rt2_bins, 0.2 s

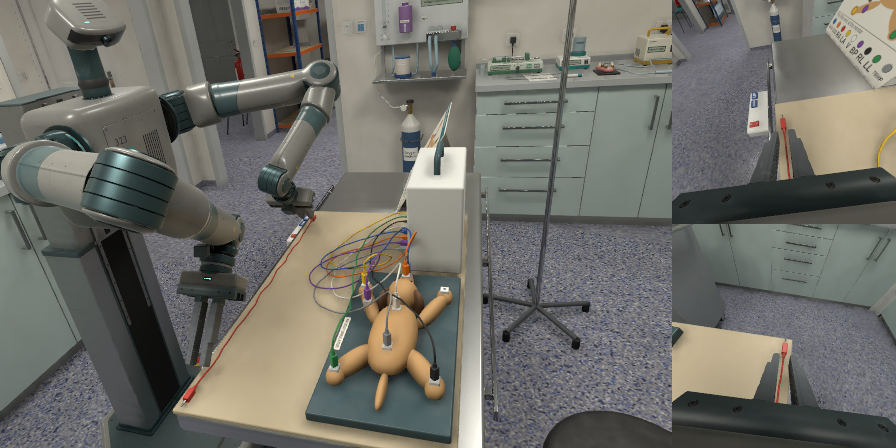R 410 -335 56, 0 -70 -71, -100 -1 0, 18. L 408 300 57, 0 71 -71, 100 0 0, 18. Base. Camera 899 -871 641, -29 85 -44, 96 27 -10

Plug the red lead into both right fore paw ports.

0 128 107 119 128 128 128 220 128 149 119 128 128 128 220 128 128 128
